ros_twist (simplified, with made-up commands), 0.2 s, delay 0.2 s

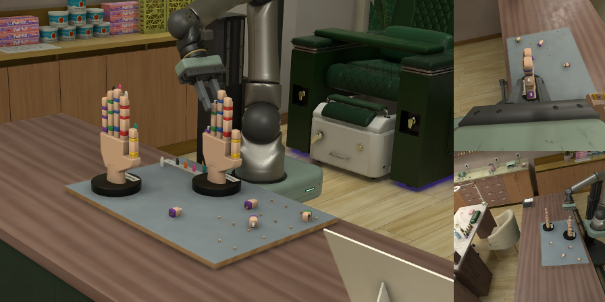R 193 -334 224, 62 -8 -78, -13 -99 0, 27. Base. Camera 1485 -1541 670, -68 66 -30, 69 72 3

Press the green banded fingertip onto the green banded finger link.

twist: {linear: {x: -0.002, y: 0.001, z: 0.160}, angular: {x: 0.00, y: 0.00, z: 0.00}}
gripper: {position: 0.027}
cmd_vel: {linear: {x: 0.000, y: 0.000}, angular: {z: 0.00}}
